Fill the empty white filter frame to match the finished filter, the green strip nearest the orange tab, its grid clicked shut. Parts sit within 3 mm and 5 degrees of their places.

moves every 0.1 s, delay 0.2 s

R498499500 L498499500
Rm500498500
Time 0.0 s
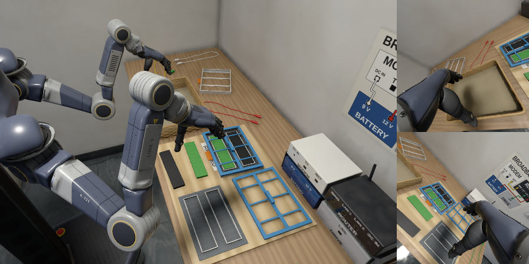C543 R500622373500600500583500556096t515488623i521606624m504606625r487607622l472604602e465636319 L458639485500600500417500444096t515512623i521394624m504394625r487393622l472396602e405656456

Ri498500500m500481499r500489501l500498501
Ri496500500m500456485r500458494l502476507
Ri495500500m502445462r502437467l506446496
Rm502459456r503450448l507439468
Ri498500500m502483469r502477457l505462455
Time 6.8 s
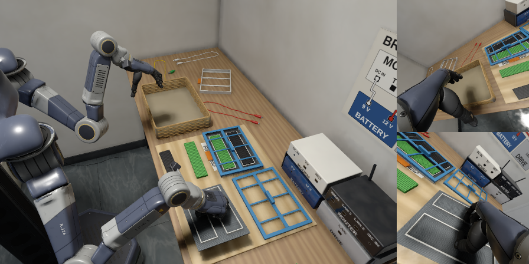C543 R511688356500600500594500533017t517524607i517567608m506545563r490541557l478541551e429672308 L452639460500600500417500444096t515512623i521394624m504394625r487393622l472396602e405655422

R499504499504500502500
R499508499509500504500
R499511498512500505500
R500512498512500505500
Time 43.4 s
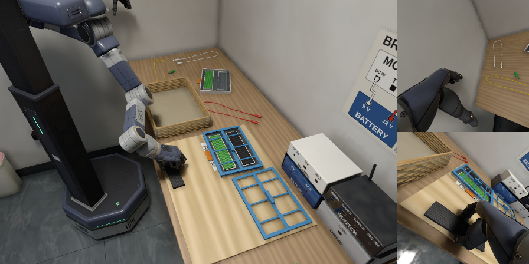C543 R475693410501600500592499539040t515519624i523574625m506574625r490540561l479540555e440655468 L401611605500600500453500412096t515512623i521394624m504394625r487393622l472396602e377627550

R499484500
R499494499
Ri500493499m500493498r500501498l500501498
hold
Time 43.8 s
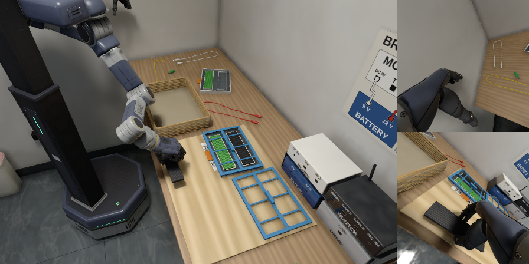C543 R475684410501600500592499539040t515518624i523573625m506573625r490541558l479540553e442654467 L401611605500600500453500412096t515512623i521394624m504394625r487393622l472396602e377627550

R498499500
Rt500515498r499501499l500501500
R502496507
R507491518
R512486530
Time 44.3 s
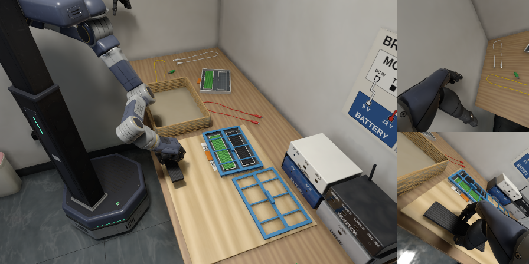C543 R475684409501600500592499539040t515518624i524574625m506573625r490542556l478541551e442653467 L401611605500600500453500412096t515512623i521394624m504394625r487393622l472396602e377627550

R515481541
R518479547
R518480548
R519485548e494505529
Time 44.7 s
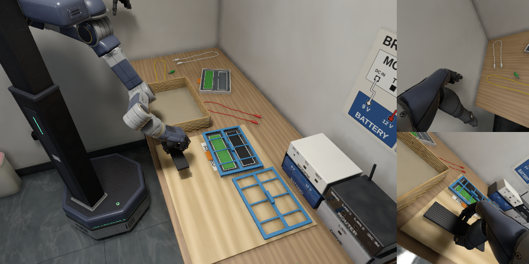C543 R480679422501600500592499539040t515518625i524573625m506573625r490542556l478542551e442656475 L401611605500600500453500412096t515512623i521394624m504394625r487393622l472396602e377627550

R520491549
R520496550
R519498551500502500500
R520498551500504500500
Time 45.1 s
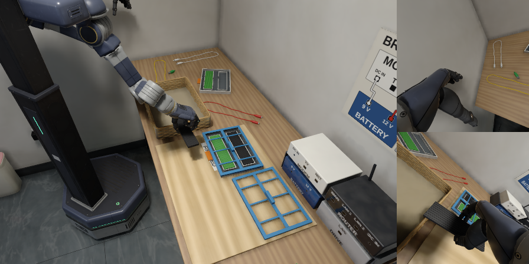C543 R489672443501600500592499539040t515518625i524573625m506573625r490542556l478542551e438659488 L401611605500600500453500412096t515512623i521394624m504394625r487393622l472396602e377627550

R520498551500506500500
R520498551500507501500
R520498551499506501500
R520499551499506501500
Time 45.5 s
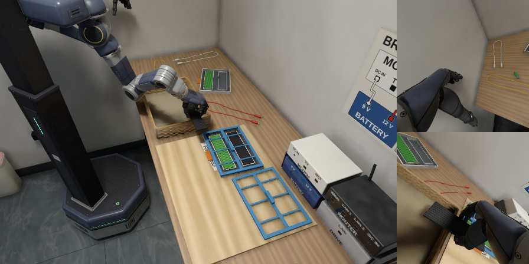C543 R498672466500600499594500533040t515518625i524573625m506573625r490542556l478542551e429662497 L401611606500600500453500412096t515512623i521394624m504394625r487393622l472396602e377627550

R520499551499507500500
R520500551499507500500
R520501551499507501500
R520504551499507501500
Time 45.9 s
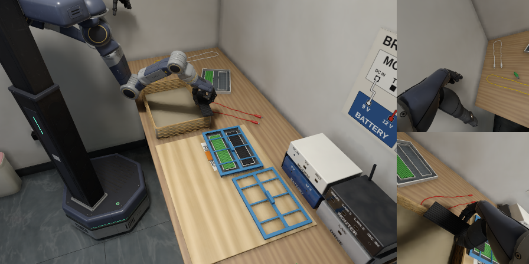C543 R508672489498600498597502524040t515518625i524573625m506573625r490542556l478542551e425663502 L401611605500600500453500412096t515512623i521394624m504394625r487393622l472396602e377627550

R519507550499506500500
R519510549500506500500
R519512549500506501500e509490522
R519513549499506501500
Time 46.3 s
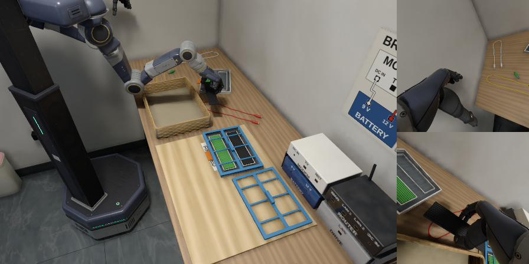C543 R517674511496600496599504514040t515518625i524573625m506573625r490542556l478542551e427660509 L401611606500600500453500412096t515512623i521394624m504394625r487393622l472396602e377627550

R519513550499507500500
R519514549499507500500
R519514549499506500500
R517511542499505500500
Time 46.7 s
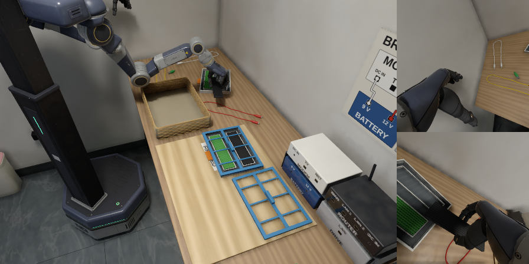C543 R526680533494600495600506504040t515518625i524573625m506573625r490542556l478542551e432655518 L401611606500600500453500412096t515512623i521394624m504394625r487393622l472396602e377627550

R513508533500504500500
R508505521500503500500
R503502510500502500500
R500500503
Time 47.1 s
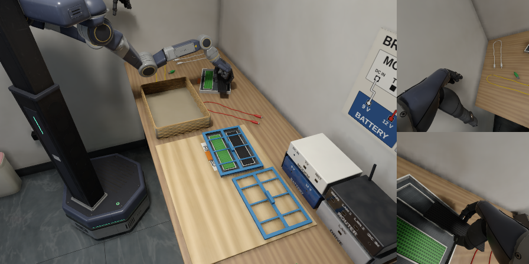C543 R534686552493600494600507496040t515518625i524573625m506573625r490542556l478542551e439647526 L401612606500600500453500412096t515512623i521394624m504394625r487393622l472396602e377627550

hold
R499499499
hold
hold
hold
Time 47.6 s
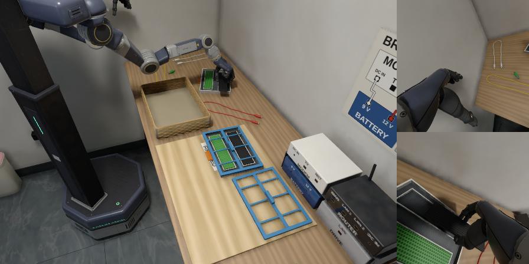C543 R535686554492600494600507494040t515518625i524573625m506573625r490542556l478542551e441645527 L401611605500600500453500412096t515512623i521394624m504394625r487393622l472396602e377627550

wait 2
R499501513t502515497i499493499r500501500
R500504526501501501500
R500506533
R500507532501501501500
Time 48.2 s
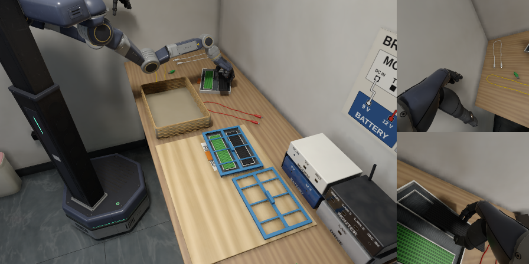C543 R535687558492600495600508494040t515518625i524573625m506573625r490543556l478542551e441644528 L401611605500600500453500412096t515512623i521394624m504394625r487393622l472396602e377627550

R499507523501501500500
R499507512
R500506506
R501502504
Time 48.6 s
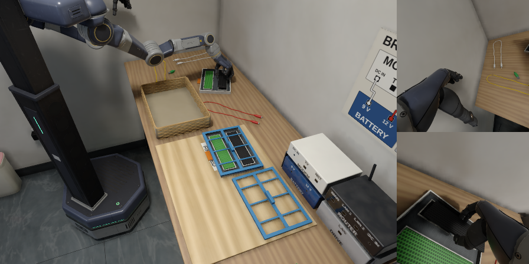C543 R535691570491599496599509493040t516518624i524574625m506573625r490543556l478542551e446637532 L401612606500600500453500412096t515512623i521394624m504394625r487393622l472396602e377627550

R501501503501500499500
R500502502502500497500
R498502500502500494500
R495503499502500493500t500511498i499494499m500494498
